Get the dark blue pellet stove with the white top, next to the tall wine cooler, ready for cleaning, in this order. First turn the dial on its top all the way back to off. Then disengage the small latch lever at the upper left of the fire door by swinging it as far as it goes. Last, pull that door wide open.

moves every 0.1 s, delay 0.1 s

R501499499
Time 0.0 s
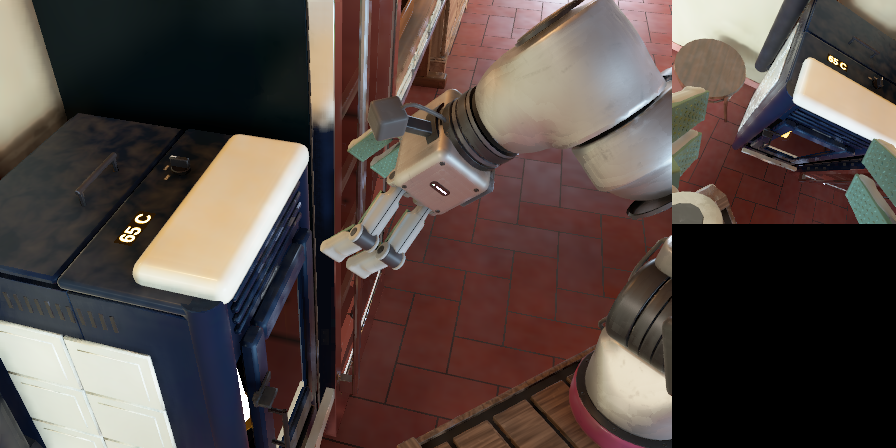C540 R504597372438573529520479596112

hold
R500499499499501500500
R498499499497504501500
R497499500496506501500
R496499501494508502500
R494499501492511503500
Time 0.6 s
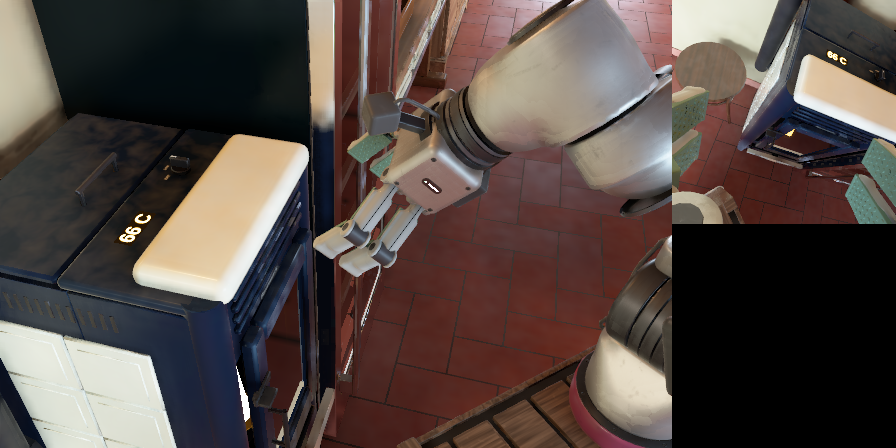C540 R503597373440574529527484595112

R492500502490513503500
R491501503489515503500
R490501503487518504500
R489501504486520505500
R487501505485522505500
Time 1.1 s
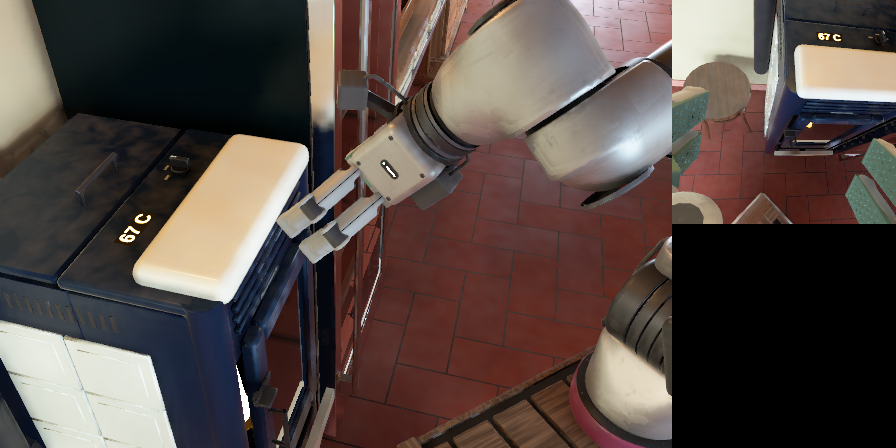C540 R498598375443577530553507584112

R486501506484524506500
R484502507482527506500
R483503509481529507500
R482503510481531508500
R481504511480533508500
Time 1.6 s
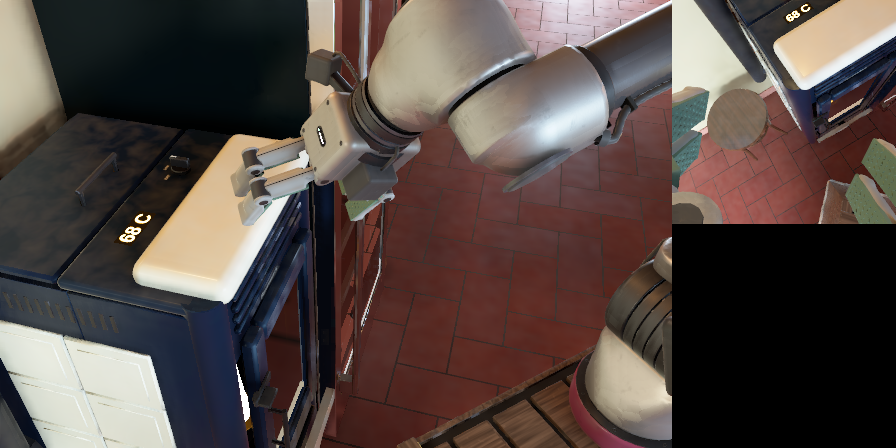C540 R489600380450581530583537541112

R480505512479534508500
R479505514479536509500
R478506516479538509500
R477507518479540510500
R477507519479541510500
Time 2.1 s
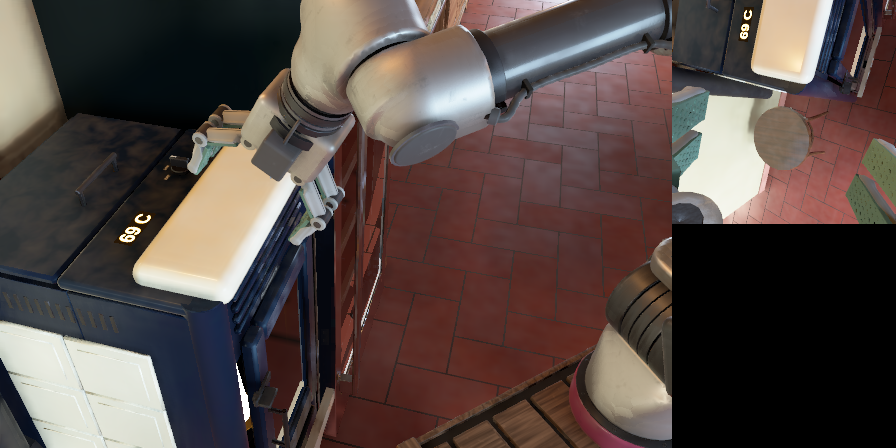C540 R478604387456585528581551471112

R477508521478542510500
R476509524478544510500
R476510526479545510500
R477510527479545510500
R478510528479545511500
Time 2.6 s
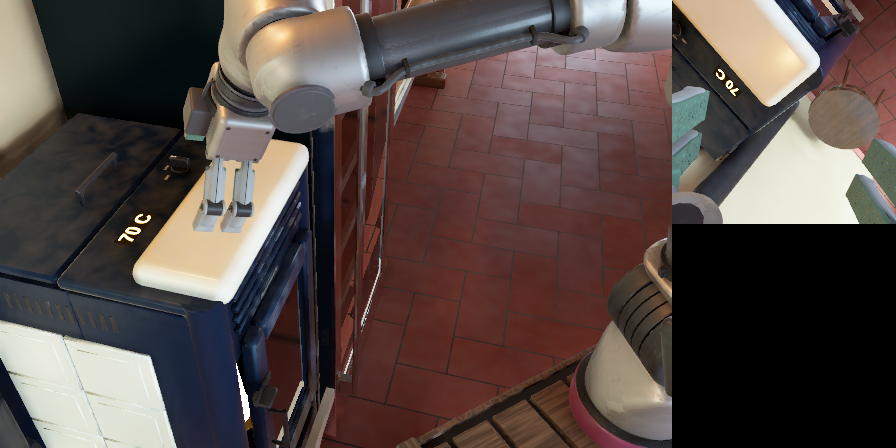C540 R464609400463589524518533407112

R478511530479546511500
R479512532480546510500
R480513534480545509500
R482513535480545509500
R483513536481545509500
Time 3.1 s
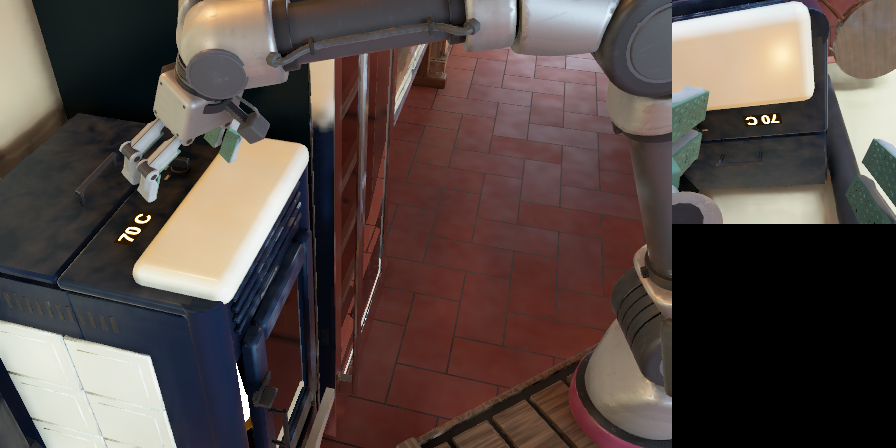C540 R450617419466592518430488430112

R484513537481545509500
R485513537481544508500
R487513538482542508500
R489513538483541508500
R491513537484540507500
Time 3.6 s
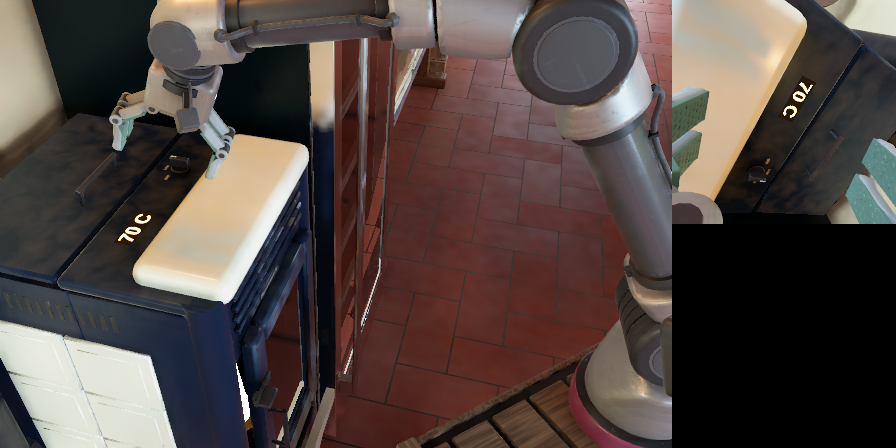C540 R442626440465593513408464513112

R492513536484538507500
R493512535484536507500
R495511534485534506500
R497511532486532505500
R498510531487530505500
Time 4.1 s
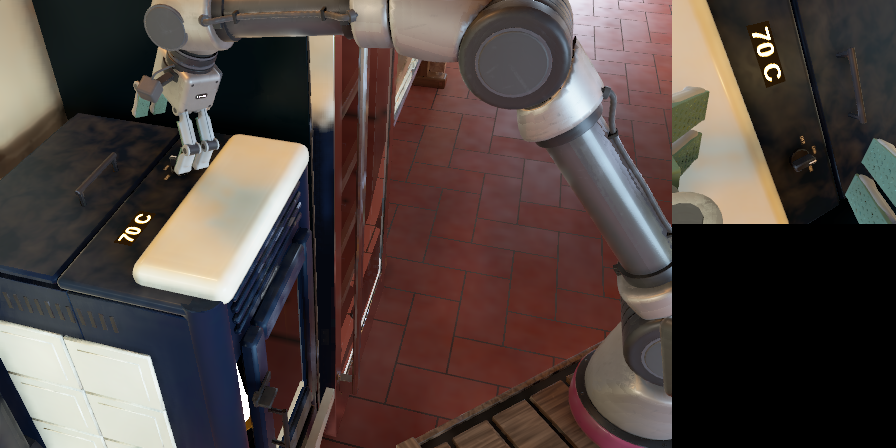C540 R437633459463592509445470578112

R498510529488527505500
R499509526489525504500
R500507524490523504500
R501507522491520504500
R501506519493517503500
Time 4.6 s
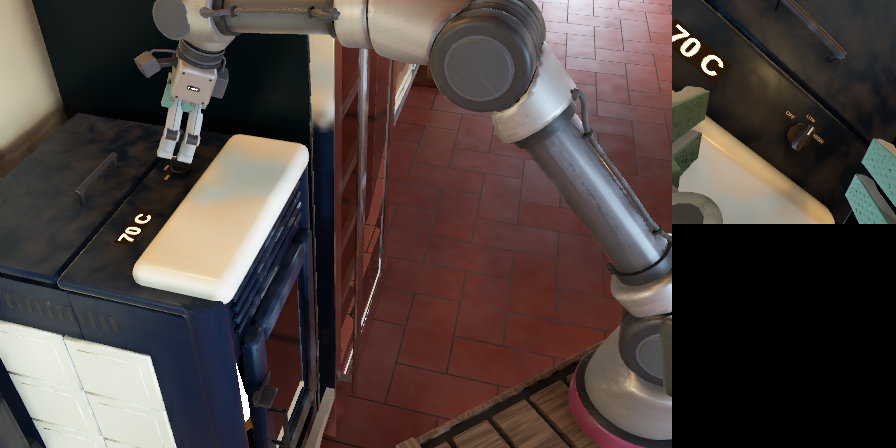C540 R436639475460591507491488599112

R501505516494514502500
R501503512495512502500
R502502510496510502500
R502501507497506501500
R501500503498503501500
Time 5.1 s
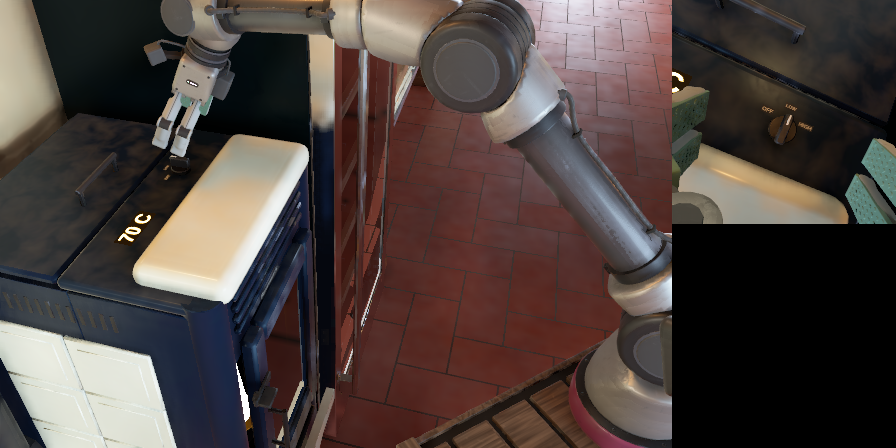C540 R436642482459591507514498599112

R501498501
hold
hold
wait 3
R502497498
hold
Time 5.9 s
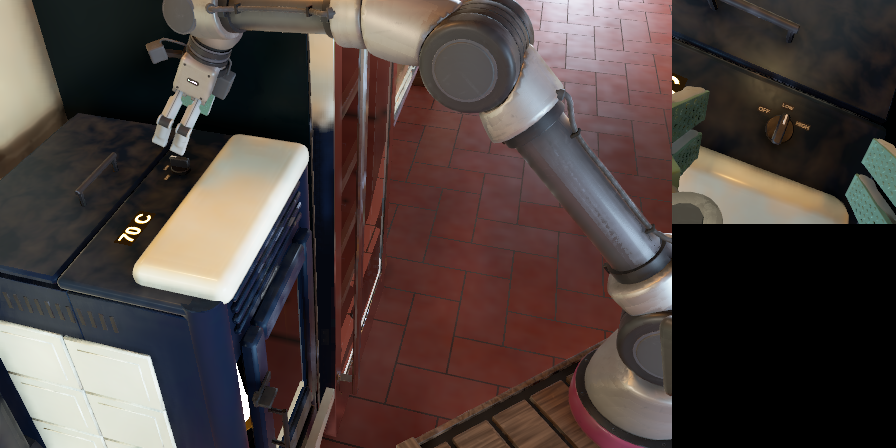C540 R436642483458591507517500599112

hold
hold
R496507500500500500460
R492517500500500500460
R490521501500500500460
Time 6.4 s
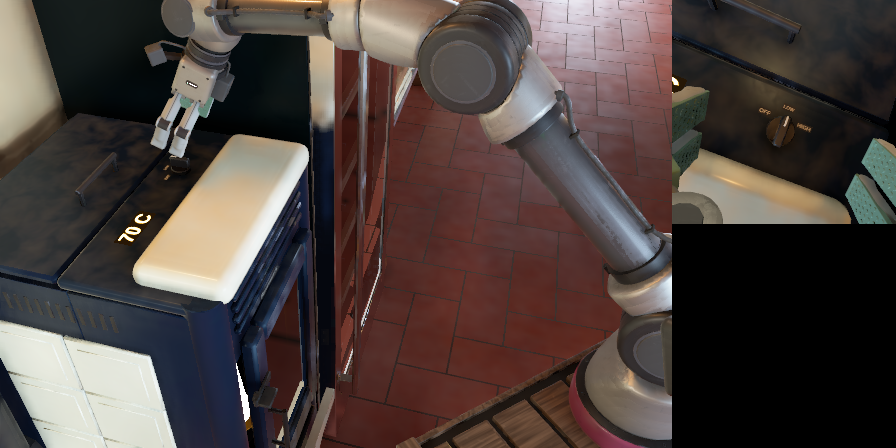C540 R435645483458591507517500599112

R491517500
R492514500500500500460
R494510500500500500460
R498505500501500501460
hold
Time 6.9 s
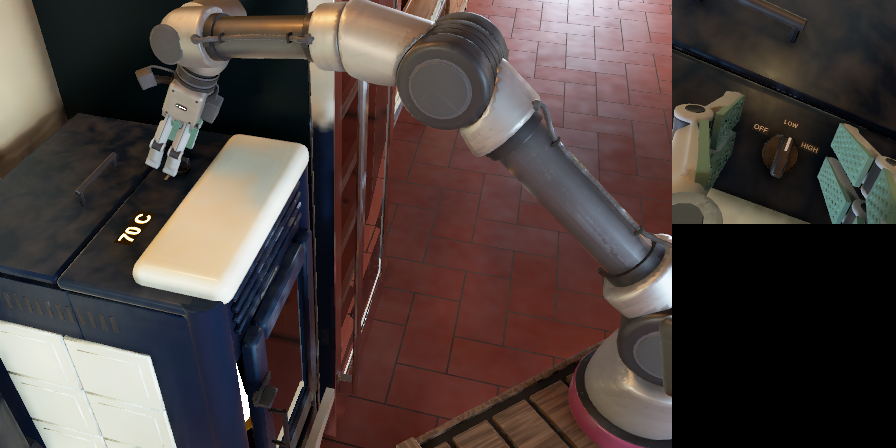C540 R430654483459591507517500599072

R502498499500500500500
hold
R501498500
hold
hold
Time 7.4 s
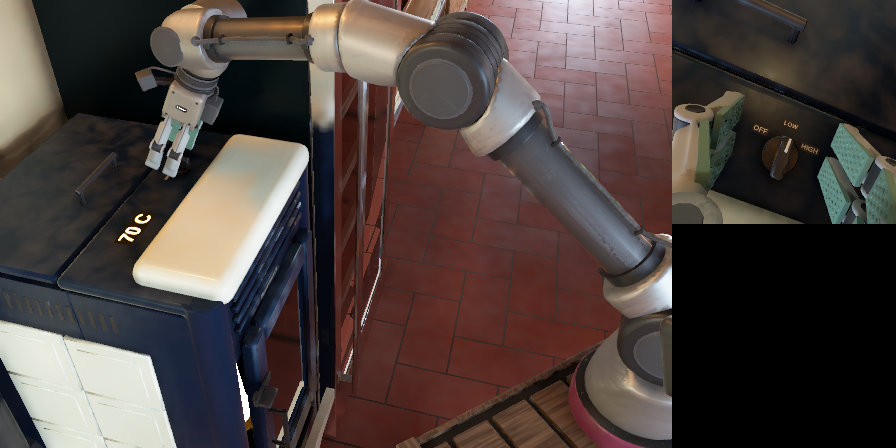C540 R430654483459591507517500599072

R501498499500500500460
R501498499500500500466
hold
hold
R501498496500499500500
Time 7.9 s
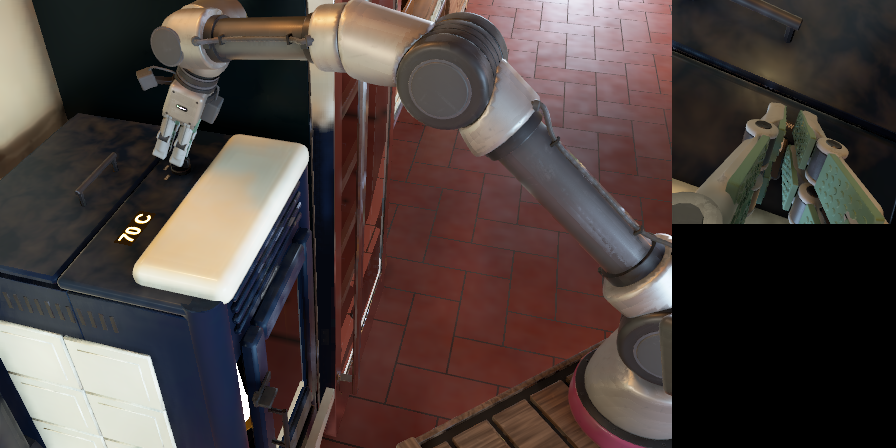C540 R430654484459591508517499599010

R501498495500492500500
R501498495501485500500
R501498494502481500500
R502498494502480500500
R502498495502481500500
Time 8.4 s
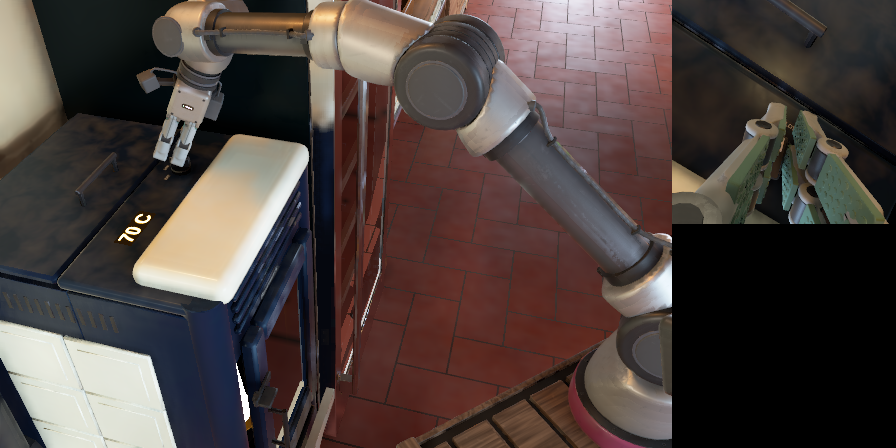C540 R430654484458591500494497600010

R502498495503481501500
R502498495503481501500
R502497495503480501500
R502497495503480501500
R502497495503481502500
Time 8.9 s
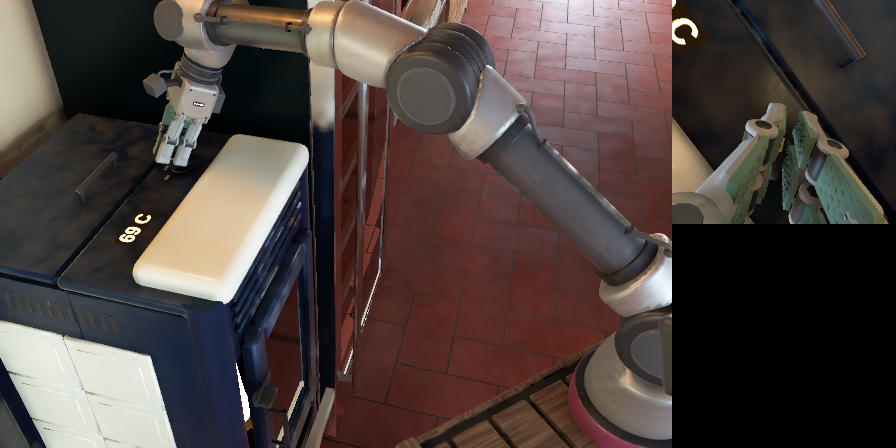C540 R430654483459590489459492591010

R502497496503481502500
R502497496502481502500
R502497496502481503500
R502497497502482503500
R502497497502488502500
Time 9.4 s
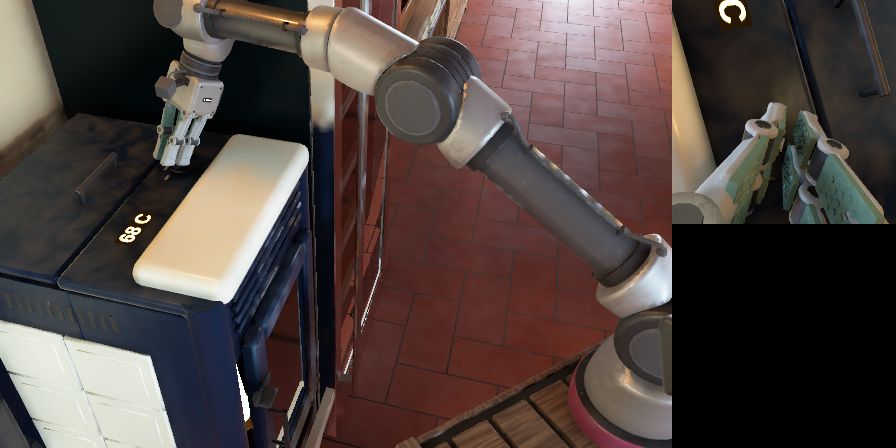C540 R431654482462590479431488572010

hold
hold
R501497498500497501526
hold
hold
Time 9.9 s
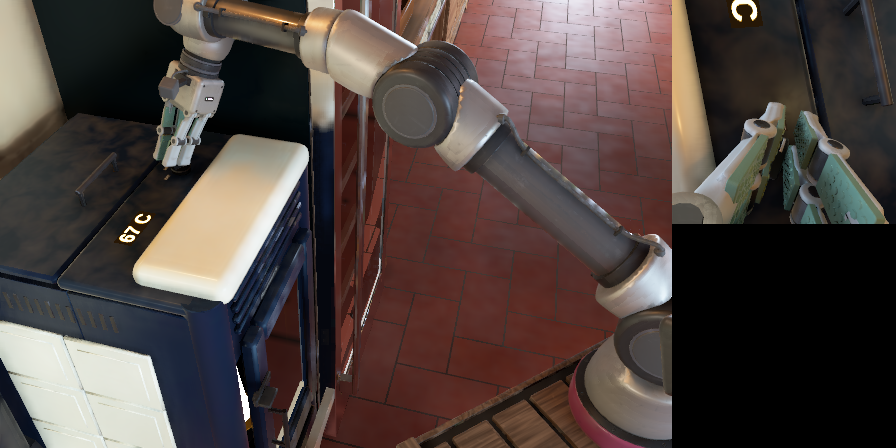C540 R431654482463590477427487567011

hold
hold
hold
R502497500
R503486500
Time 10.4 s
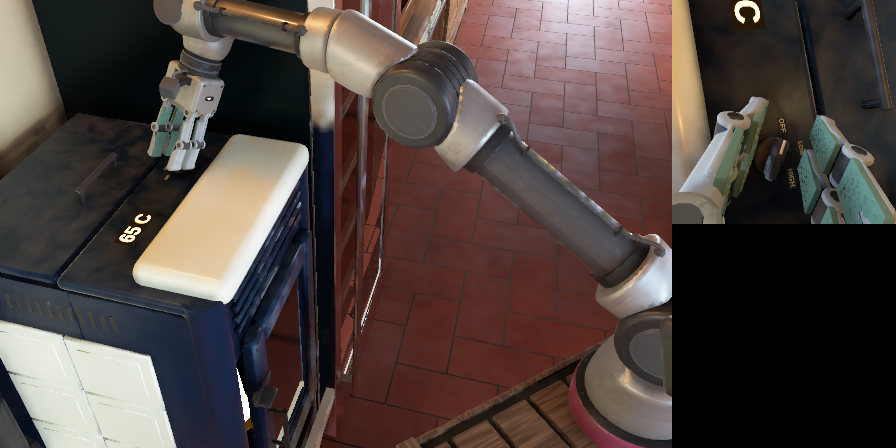C540 R431654481463590476426487566038

R504473499
R509467489496503500500
R515468478491506500500
R520470469488508500500
R522473463485509500500
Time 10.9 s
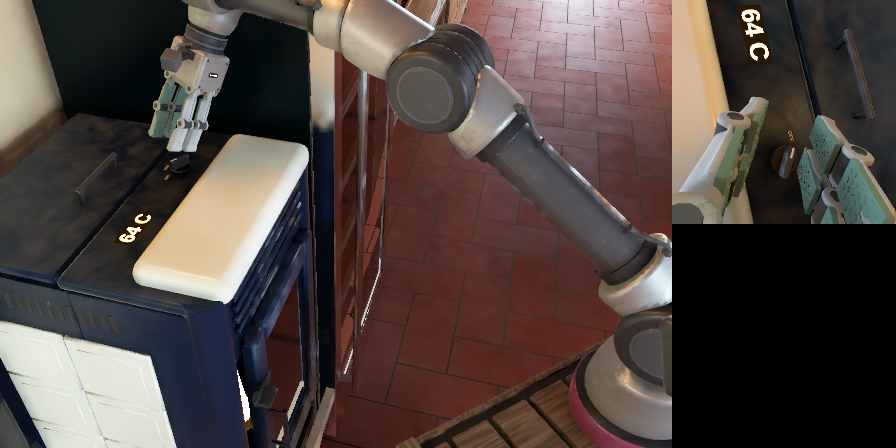C540 R435640475461587471430492571038

R524476460484509500500
R526478460484509499500
R529482460484510499500
R532488461484510499500
R535493463484509499500
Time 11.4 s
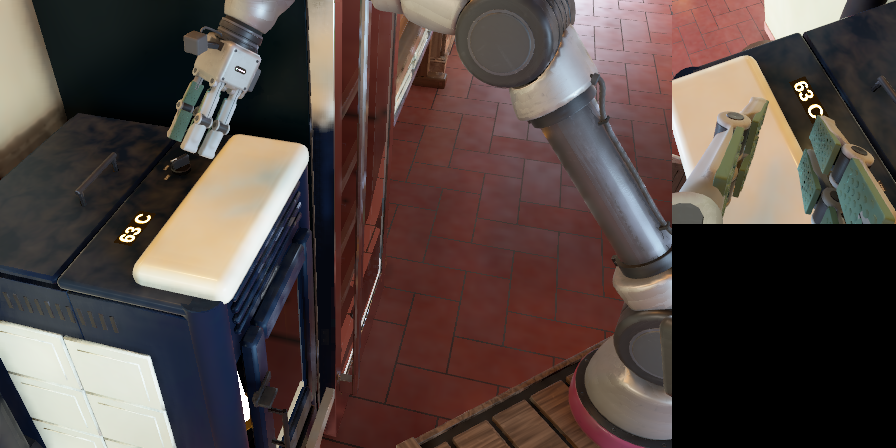C540 R449630454454577455445515582038

R536497464484509499500
R538501465484509499500
R539505467484509500500
R539508468484509500500
R539512469484509499500
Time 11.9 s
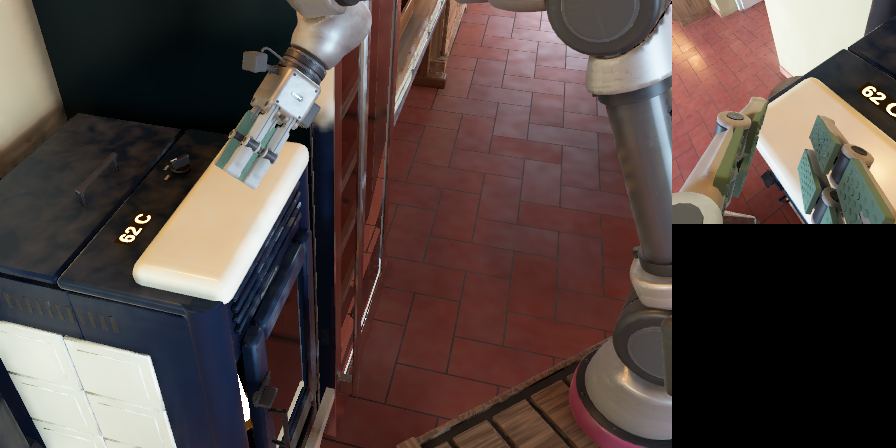C540 R468630436445562444460539583038

R537517471484509499500
R535523473484509499500
R531529475484509499500
R527534477484509499500
R521539481484509499500
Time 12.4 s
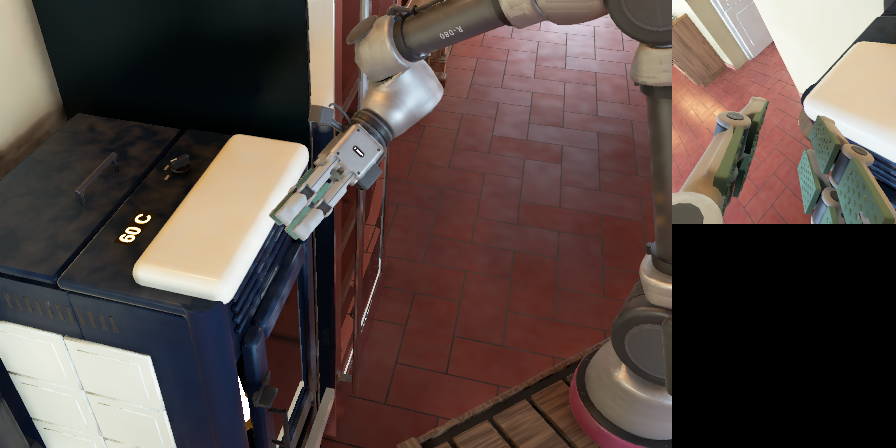C540 R486643422434545439475563574038

R517543484485509499500
R513545487485509499500
R509546490484509499500
R505547493484510500500
R503547494485510500500
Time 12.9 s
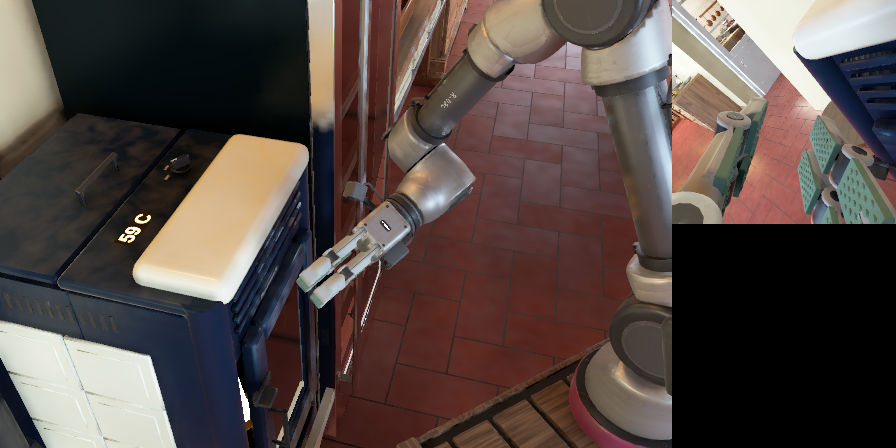C540 R493665415425530441486581558038

R502547495485510499500
R502547495484509499500
R501547496484509500500
R501547496485510500500
R501547496485510500500
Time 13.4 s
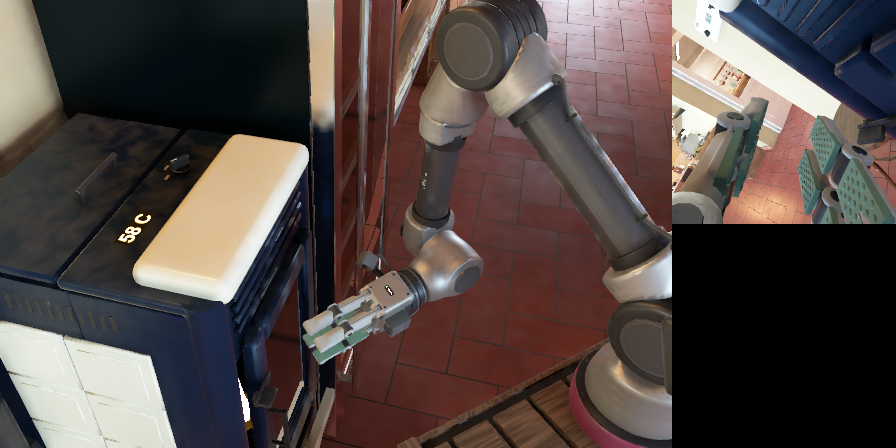C540 R494694413414512450496595530038

R501546496485510499500
R501542497487509499500
R501537497488508500500
R501531497490506500500
R501525497492505500500
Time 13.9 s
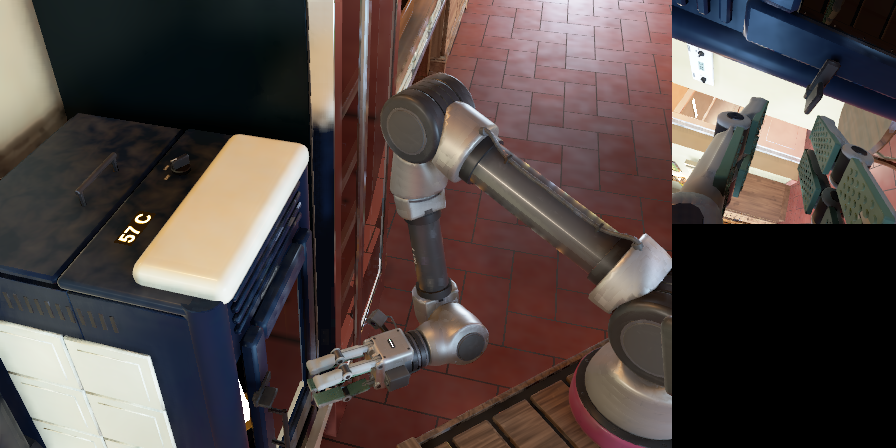C540 R494718411407502464500600506038

R501514498
R501504499499501499500
hold
R501498499500500500500
hold
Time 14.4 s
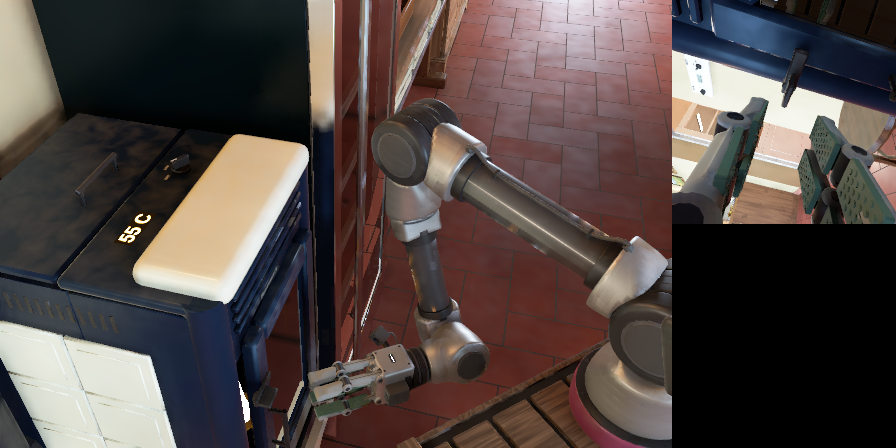C540 R494723410406500467500600500038

R498498499500500500494
R487497497
R476496495
R472495493
R473496492
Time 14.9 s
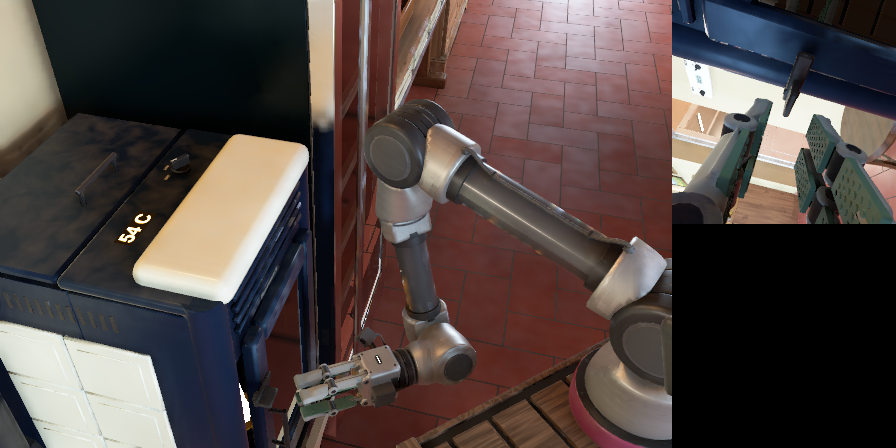C540 R487722409406500466500600500032

R478498493
R484498495
R492498497
hold
hold
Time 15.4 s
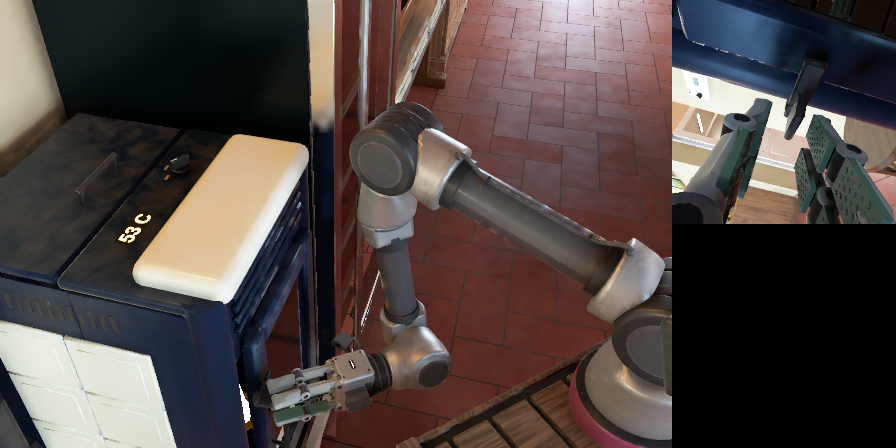C540 R478722406406500467500600500032

R501498499500500500468
hold
hold
hold
hold
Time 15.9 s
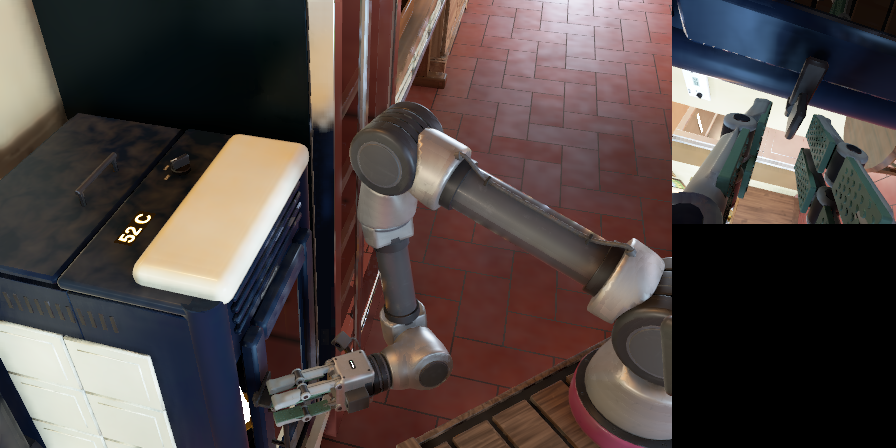C540 R478722406406500467500600500031

hold
hold
R501495500
R501495500501500501500
R501495500507500501500
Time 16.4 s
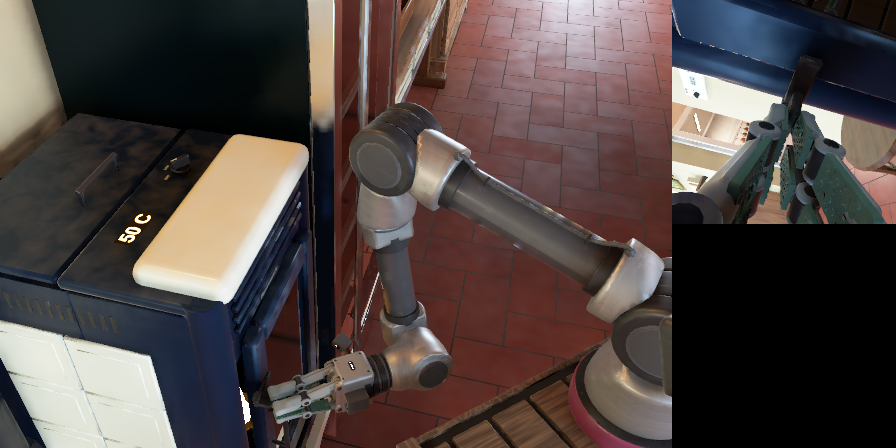C540 R478723406406501467501600501007

R501496500514500501500
R501496500518499501500
R501496500519499501500
R501497500519499501500
R501497500518498502500
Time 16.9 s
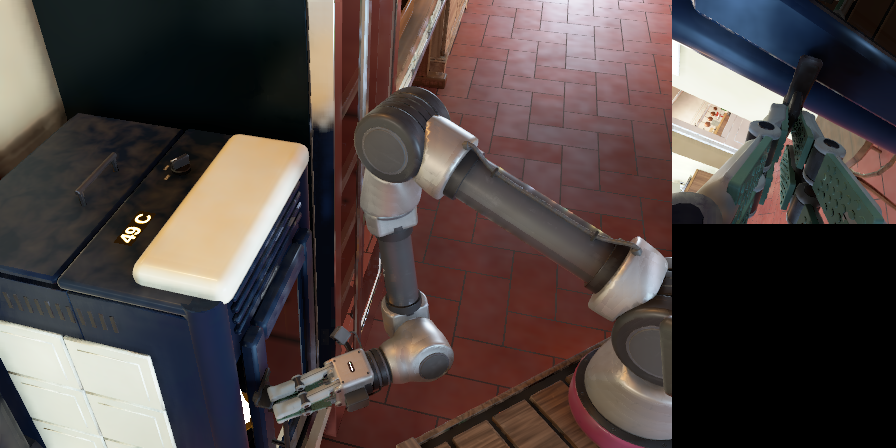C540 R478723406406512467504597525007

R501497500518498502500
R501497501519498501500
R501497501519497501500
R501498501518497501500
R501498501518497501500
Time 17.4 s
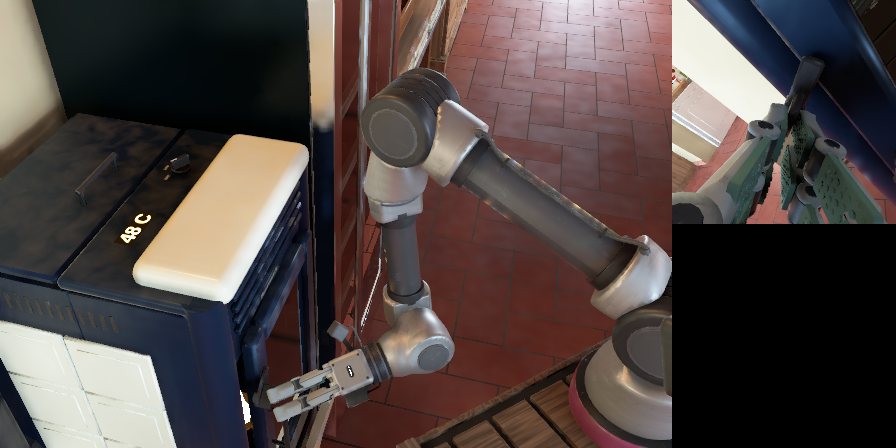C540 R478723407408526471504581559008

R501498501518496500500
R501498501518496500500
R501498501518496500500
R501498502519496499500
R501498502519495499500
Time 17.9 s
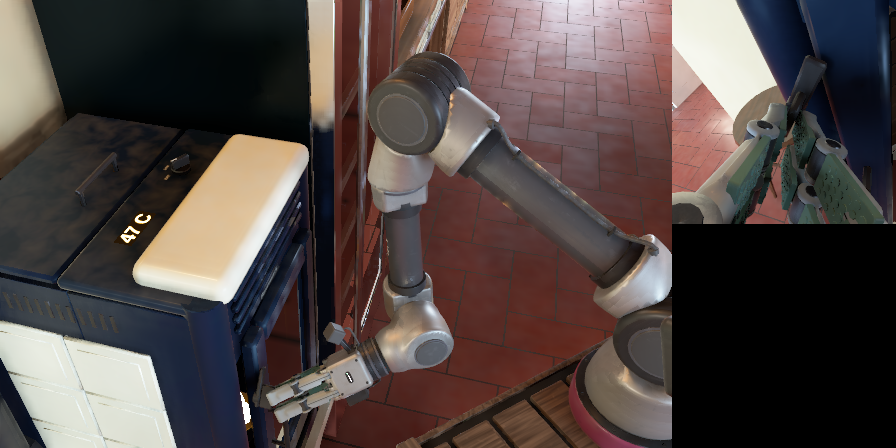C540 R478723407410538477503557582009

R501498502518495498500
R500498502517496498500
R500498502517496498500
R500498502518495497500
R500498502518495497500
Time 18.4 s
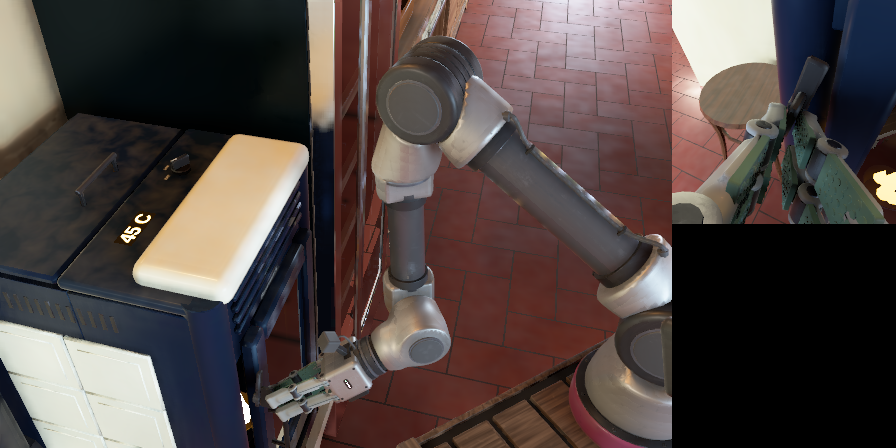C540 R478723407414548484499530595009

R500498502517495497500
R500498502517496496500
R500498502516497496500
R500498502510498497500
hold
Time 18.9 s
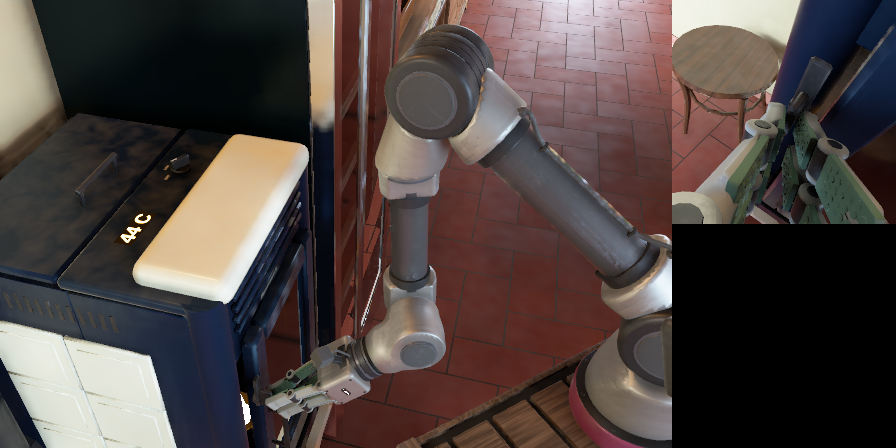C540 R478722408419558496494498600011

R500499502502499500500
hold
R500499502502499500521
hold
hold
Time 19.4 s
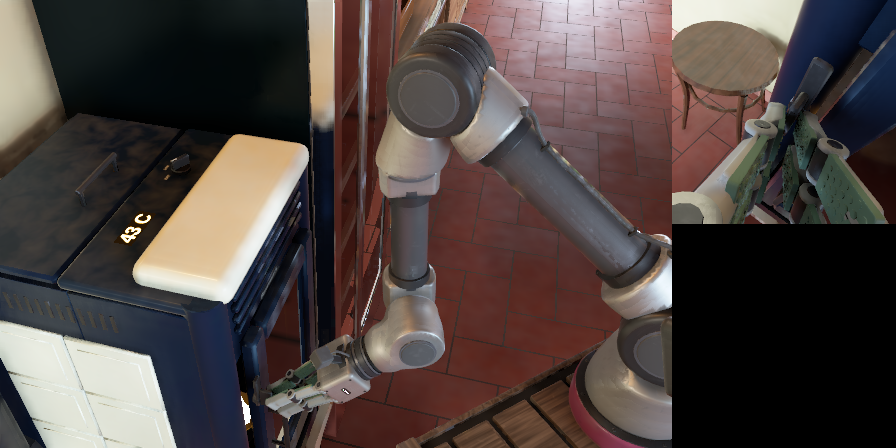C540 R479722408419559496492496600011

hold
R501499500501500500500
hold
R503498499
R513493498
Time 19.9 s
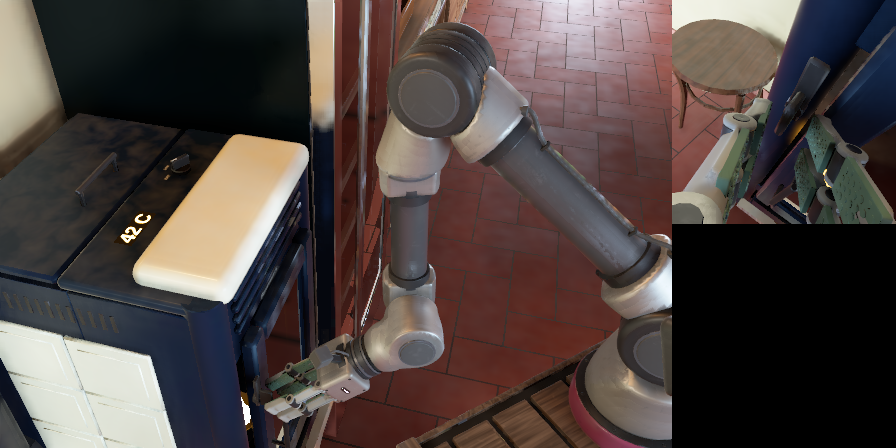C540 R478722408419559497492495600032

R525491497
R531504501499501500500
R529522507499503501500
R520537511498503501500
R511546513498503501500
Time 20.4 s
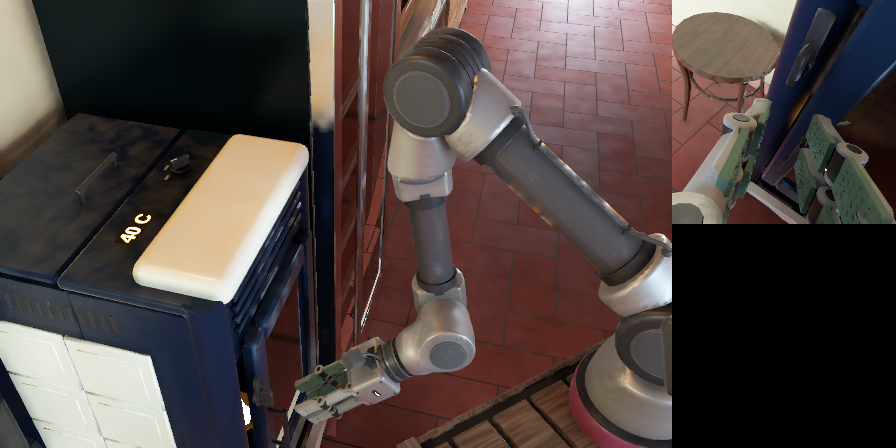C540 R491727410419559498495496600032

R506550514498504501500
R503548513498504501500
R495542511499503500500
R486535510499502500500
R479525506
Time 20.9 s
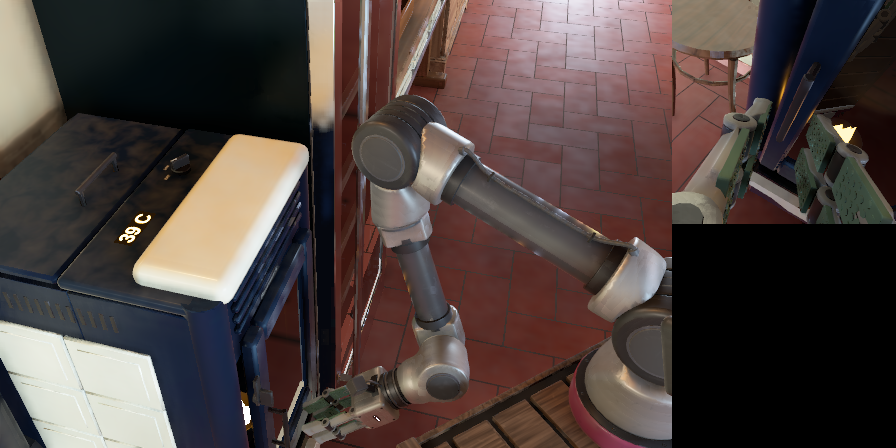C540 R492750417418557500500499600032

R476515504
R479508502
R485505501
R492502501
hold
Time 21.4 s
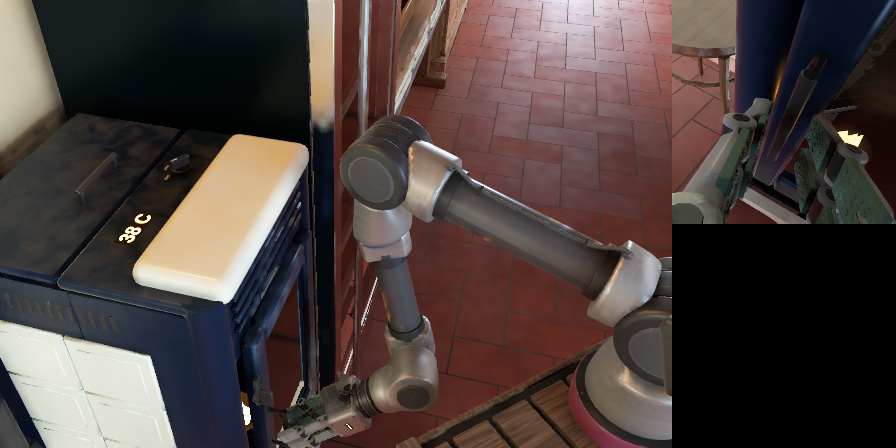C540 R480760419418557501501500600032

hold
R501498499500500500468
hold
hold
hold
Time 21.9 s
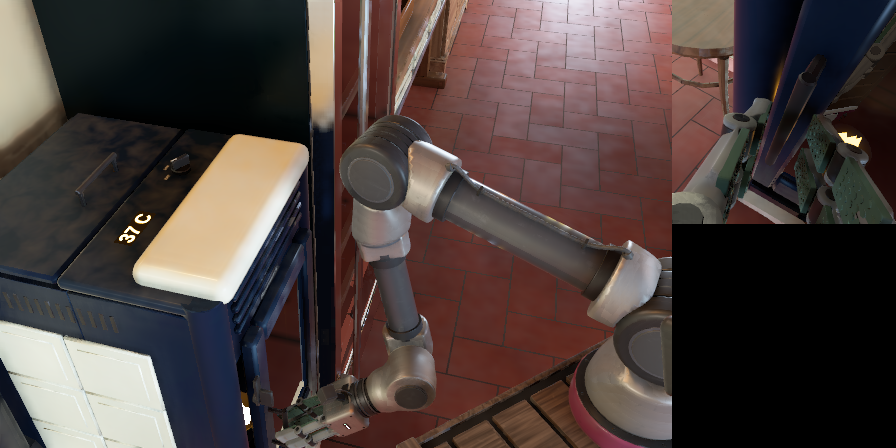C540 R480760419418557501501500600032

hold
hold
hold
hold
hold
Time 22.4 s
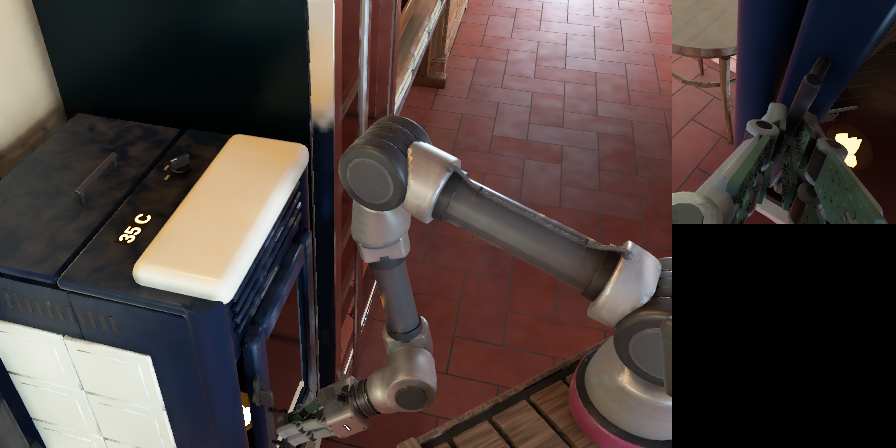C540 R480760418418557500501500600009

hold
hold
hold
hold
hold
